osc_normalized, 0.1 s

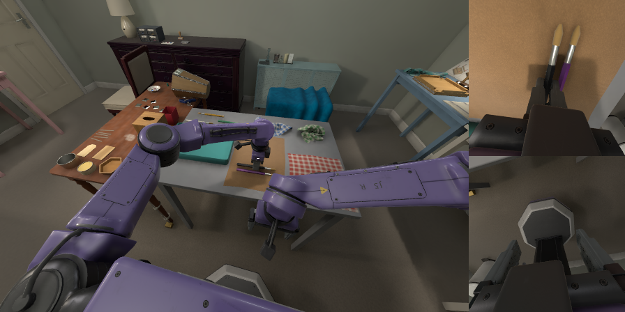R 290 -46 106, 0 0 -100, 0 -100 0, 94. L 578 24 25, 0 0 -100, -100 -5 0, 12. Base. Camera 126 18 591, 64 15 -75, 23 -97 0

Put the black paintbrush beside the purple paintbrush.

[0.000, 0.000, 0.000, 0.000, 0.000, 0.000, -1.00, 0.002, -0.005, -0.011, 0.000, 0.000, 0.000, 0.80, 0.000, 0.000, 0.000]
